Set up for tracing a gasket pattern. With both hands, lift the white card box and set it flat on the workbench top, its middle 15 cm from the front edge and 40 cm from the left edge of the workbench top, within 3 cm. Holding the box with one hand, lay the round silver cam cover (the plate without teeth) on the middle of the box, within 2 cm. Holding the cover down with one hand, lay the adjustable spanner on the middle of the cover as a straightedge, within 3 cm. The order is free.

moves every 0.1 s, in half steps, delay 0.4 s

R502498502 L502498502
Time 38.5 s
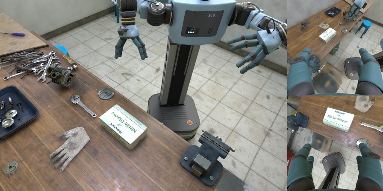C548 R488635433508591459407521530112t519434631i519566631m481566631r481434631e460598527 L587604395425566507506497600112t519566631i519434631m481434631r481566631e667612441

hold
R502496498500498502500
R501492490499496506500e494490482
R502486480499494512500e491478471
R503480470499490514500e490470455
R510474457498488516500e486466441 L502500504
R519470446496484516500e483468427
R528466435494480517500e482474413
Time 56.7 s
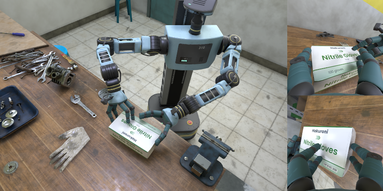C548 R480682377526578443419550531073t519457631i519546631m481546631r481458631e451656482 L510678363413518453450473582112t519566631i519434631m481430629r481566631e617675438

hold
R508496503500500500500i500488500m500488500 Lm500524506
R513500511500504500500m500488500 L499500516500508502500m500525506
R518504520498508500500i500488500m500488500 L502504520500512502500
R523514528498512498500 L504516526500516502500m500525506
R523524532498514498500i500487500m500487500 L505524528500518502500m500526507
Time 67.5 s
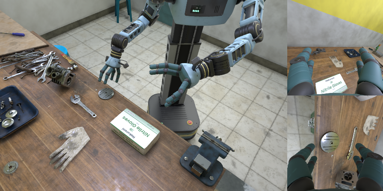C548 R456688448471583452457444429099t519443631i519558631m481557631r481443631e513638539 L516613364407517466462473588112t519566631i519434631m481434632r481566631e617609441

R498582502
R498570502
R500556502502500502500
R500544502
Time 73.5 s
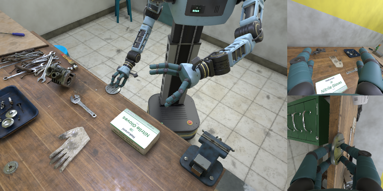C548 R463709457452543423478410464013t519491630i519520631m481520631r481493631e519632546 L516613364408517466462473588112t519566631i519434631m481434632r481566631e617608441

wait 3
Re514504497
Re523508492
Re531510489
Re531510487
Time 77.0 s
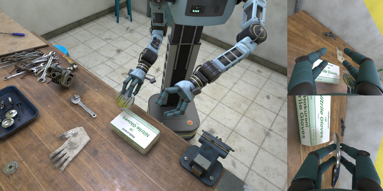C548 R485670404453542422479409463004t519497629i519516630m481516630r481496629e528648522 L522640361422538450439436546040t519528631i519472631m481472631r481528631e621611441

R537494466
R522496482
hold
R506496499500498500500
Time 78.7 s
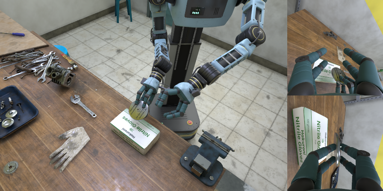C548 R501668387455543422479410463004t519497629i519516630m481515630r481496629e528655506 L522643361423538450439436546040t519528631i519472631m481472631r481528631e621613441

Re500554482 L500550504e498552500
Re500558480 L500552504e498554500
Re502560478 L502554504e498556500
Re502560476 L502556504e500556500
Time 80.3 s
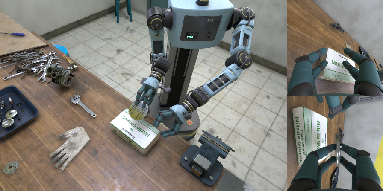C548 R501668387455543422479410463004t519497629i519516630m481515630r481496629e529688493 L522677361423538450439436546040t519528631i519472631m481472631r481528631e621646441

Re502524476 L502526504e498528500
L502520504e498522500
L500514504e498516500
hold
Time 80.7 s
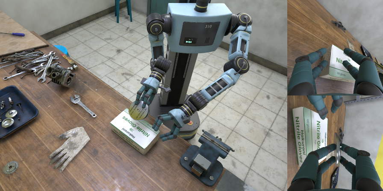C548 R501668387455543422479410463004t519497629i519516630m481515630r481495630e530695487 L522684361423538450439436546040t519528631i519472631m481472631r481528631e621654441

hold
hold
hold
R502514504 L499508508
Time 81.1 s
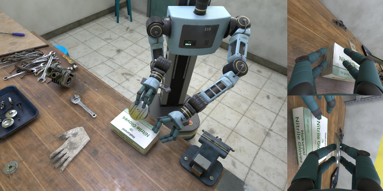C548 R501668387455543422479410463004t519497629i519516630m481515630r481495630e530699484 L522688361423538450439436546040t519528631i519472631m481472631r481528631e621658441

R502530504 L493518511
R503550506498500500500 L491524513
R503562506 L491520513
R505564510 L495516511
R507560511 L497512508
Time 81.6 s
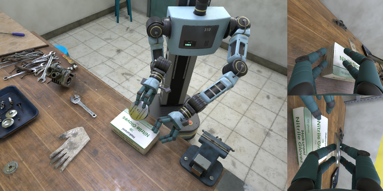C548 R501669387455543422479410463004t519497629i519516630m481515630r481495630e530699484 L522689362423538450439436546040t519528631i519472631m481472631r481528631e621658441

R509554515
R509548515
R509540515
R509534513 L500500504
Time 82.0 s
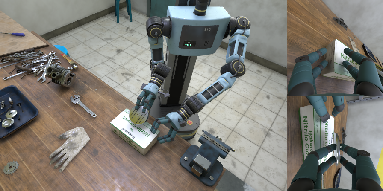C548 R501679388455542421479409464004t519497629i519516630m481515630r481495630e529701492 L520692363423538450439436546040t519528631i519472631m481472631r481528631e619660442

R507528511
R505522508t500509496i500486494m500486494r500511495 Lr500499500
R503516506t500504498i500496498m500496498r500504498
R502512504t500500499i500502500m500502500r500500499
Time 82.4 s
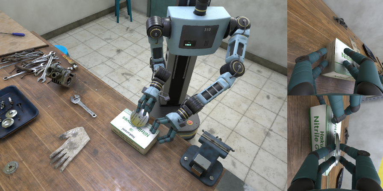C548 R503686390455542421479409464004t519496629i519516630m481514630r481495630e529701499 L520693363423538450439435546040t519528631i519472631m481472631r481529631e619660442

R502508502t500498499i500504501m500504501r500498499
R502506502t500496499i500505501m500506501r500497499
R500504502t500481500i500517501m500517501r500481499
Rt500477500i500516501m500517501r500480500 Lr500498499
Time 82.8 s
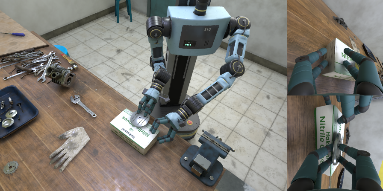C548 R503690391455542421479409464006t519494631i519516629m481514629r481493631e529700503 L520693363422538450439435546040t519528631i519472631m481472631r481529631e618660442

Rt500478500i500509501m500509501r500485500
Rt500493500i500499500m500499500
Rt500502500i500494500m500495500r500499500
Rt500505501 Lr500497500
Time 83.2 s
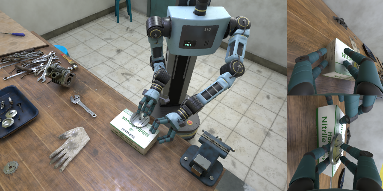C548 R503691391455542421479409464027t519482630i519525630m481524630r481483631e529700504 L520693363422538450439435545040t519528631i519472631m481472631r481529631e618660442

hold
R502498504t500498500i500503500m500503500r500497500
R510498517t500497500 L500500504
R519500532502498498500 Lr500497500
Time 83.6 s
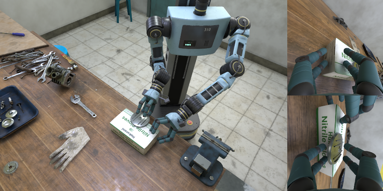C548 R503691391455542421479409464043t519470630i519529631m481528631r481473631e529700504 L520693363423538450439435545040t519528631i519472631m481472631r481529631e618660442

R524502544506498495500e491494535
R526506546511498493500e478498526
R524510542519500490500e485500509
R519516536525500486500 Lr500497500
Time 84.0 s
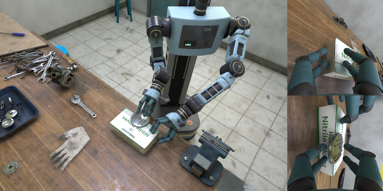C548 R504691392455542421479409463042t519471631i519529631m481529631r481471631e529700504 L520693363422538450439435545040t519528631i519472631m481472631r481529631e618660442

R515524527523500488500
R509530515517500490500
R500524498512500495500
R490514481
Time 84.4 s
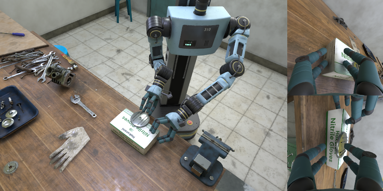C548 R508692398457547423477412459044t519470631i519530631m481529631r481470631e528699509 L520693364422538450439435545040t519528631i519472631m481472631r481529631e618660442

R483504469
R481498466 Lr500497499
R481494468m500501500
R483492467
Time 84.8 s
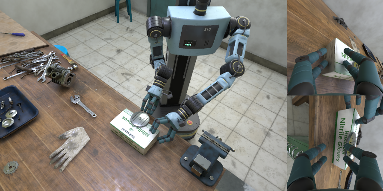C548 R509697401460558429472419449044t519470631i519530631m481530631r481470631e529699509 L520693364422538450439435545040t519528631i519472631m481472631r481528631e618660442

R483494469 Lr500496499
R483496469
R483498469
R483498471
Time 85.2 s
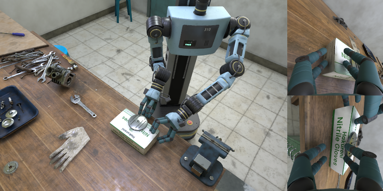C548 R506697395461559430471419449044t519470631i519530631m481530631r481470631e528700502 L519693363422538450439435545040t519528631i519472631m481472631r481528631e618660442

R488498481
hold
Ri500500501 Lr500497500
hold
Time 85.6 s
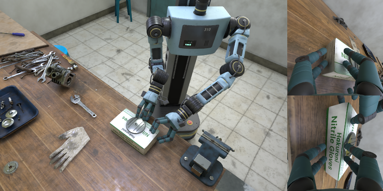C548 R503696390460559430471419449044t519470631i519530631m481531631r481470631e527701497 L519693363422538450439435545040t519528631i519472631m481472631r481528631e618660442

Rm500499501
hold
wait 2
R500502500
Rm500499499 Lr500496500
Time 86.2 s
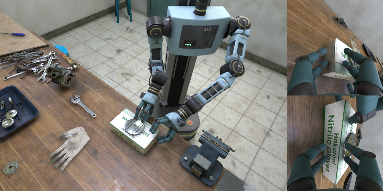C548 R502696388461559429471419449045t519470631i519531631m481531631r481470631e527701494 L519693364422538450439435545040t519528631i519472631m481472631r481528631e618660442

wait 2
R507490513502500498500t500511500m500499500r500511501 L510492497
R512476525506498495500t500504500i500493499m500494500r500505500 L517482490t500506500i500494500m500494500r500503500
R509458535512496495500t500504499i500490498m500491499r500507499 L523472486t500518500i500482500m500482500r500517500
R499444536515494493500t500505498i500485497m500486497r500509497 L525466484t500529500i500471500m500471500r500532499
R479434534519494490500t500504500i500496500m500496500r500504500 L527464483t500529501i500468500m500467500r500535500
R457432530521494490500i500497501m500497501 L527466483t500519500i500476499m500476499r500525499
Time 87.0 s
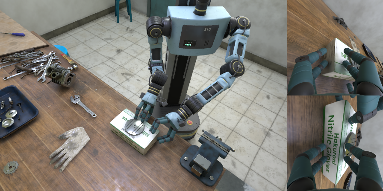C548 R502696388461559429471419449043t519472631i519531632m481531631r481472631e527701494 L520693363422538450439435545040t519528631i519472631m481472631r481528631e618660442

R426446527521494490500t500499501m500501501 L527468483t500511499
R400464525517494490500t500506498i500490497m500490497r500510497 L525468484
R380484525515494493500t500502500i500499500m500498500r500500501 L517476490
R372496524514496495500t500504499i500493498m500493498r500507498 L510486497
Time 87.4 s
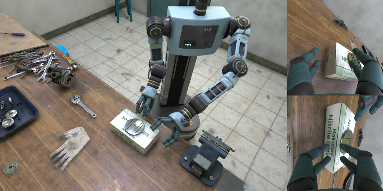C548 R502689394465565433470424442024t519479630i519519630m481520629r481481630e527701490 L523688360423538450439436545092t519555632i519447632m481448632r481553632e621658441

R372506524512496495500t500497501i500503501m500503501r500496501
R381518521510498495500t500498501i500503501m500503501r500496501
R409540515508498497500m500504502
R440560508t500500501i500503501
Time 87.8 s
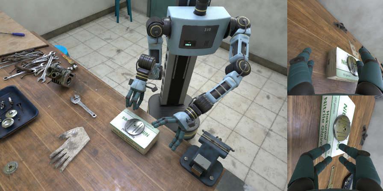C548 R491683397471573438468432434018t519482630i519516630m481517629r481484630e522699479 L527684358423538450439436546112t519566631i519434631m481435631r481566631e624657439

R472576501
R492580497
R505566491
R515544489
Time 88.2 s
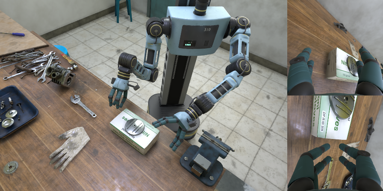C548 R469686401475578443467438429021t519480631i519518630m481518630r481482631e513698475 L527683357423538450439436546112t519566631i519434631m481435631r481566631e624656439

R521524486
R523508484
R521502486
R519498488
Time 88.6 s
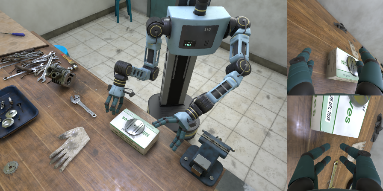C548 R465698400475579444468439428022t519481631i519519631m481519631r481481631e515700481 L527683357423538450439436546112t519566631i519434631m481435631r481566631e624656439

R519498488
R519498488
R517498488
R517498490
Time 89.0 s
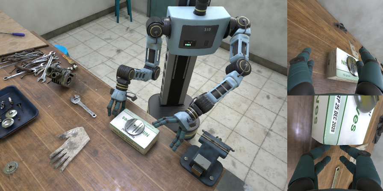C548 R468701398475579444468439428022t519481631i519519631m481519631r481481631e518700481 L527683357423538450439436546112t519566631i519434631m481435631r481566631e624656439

R513498493
R508498497
hold
hold
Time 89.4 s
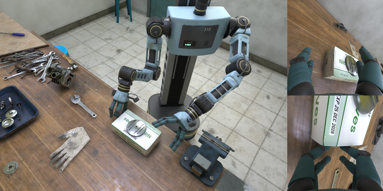C548 R471701396475579444467439428022t519481631i519519631m481519631r481481631e519700481 L527683357423538450439436546112t519566631i519434631m481435631r481566631e624656439

hold
hold
hold
hold
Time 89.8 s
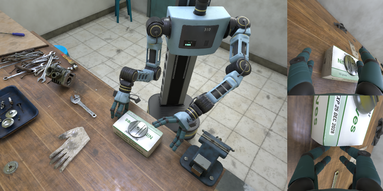C548 R472701395475579444467439428022t519481631i519519631m481519631r481481631e519700480 L527683357423538450439436546112t519566631i519434631m481435631r481566631e624656439

R500496504
hold
hold
R502498502
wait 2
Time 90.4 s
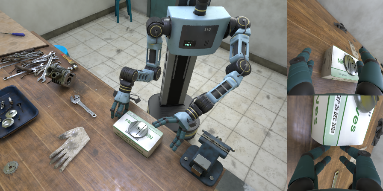C548 R472701395475579444468439428022t519481631i519519631m481519631r481481631e519700480 L527683357423538450439436546112t519566631i519434631m481435631r481566631e624656439

R489488511500502498500 L502498502500500498500
R478476520498506496500
R468472523495516490500 L500498504498498496500
R468478521490526483500 L498498504498498496500
R469484517488534477500 L498498504498498496500
R473488513488538475500 L498498504498498496500
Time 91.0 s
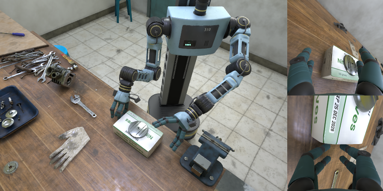C548 R471700395475579444467439428022t519481631i519519631m481519631r481481631e519700480 L527683357423539450438436546112t519566631i519434631m481435631r481566631e624656439

R475490510488540475500 L498498504497498494500
R475492508487542473500 L499500506497498494500
R475492508485542473500 L499500506497496492500
R475492508485542473500 L499500506497496492500
